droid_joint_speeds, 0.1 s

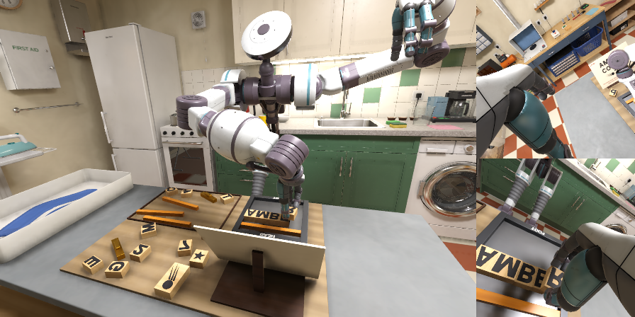R joints 111 3 -99 66 126 -92 -110, 644 172 898, -3 0 -100, -99 16 3, 40, tips 21 27 153, 30 87 155, 6 87 154. L joints 41 105 18 117 101 -80 32, 535 451 1346, 0 0 -100, -100 0 0, 119, tips 21 14 152, 30 -130 154, 6 -130 154. Torso joints 449. Base. Camera 1287 230 1288, -90 -31 -32, -31 95 -5

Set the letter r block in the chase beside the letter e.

[-0.03, -0.17, -0.03, -0.13, -0.11, -0.16, -0.31, 0.79, 0.000, 0.000, 0.000, 0.000, 0.000, 0.000, 0.000, 0.000, 0.000, 0.00, 0.00, 0.00, 0.01, 0.00, 0.00, 0.00, 0.00, 0.000, 0.000, 0.000, 0.000, 0.000, 0.000, 0.000, 0.000, 0.000, 0.001, 0.000, 0.000, 0.00]
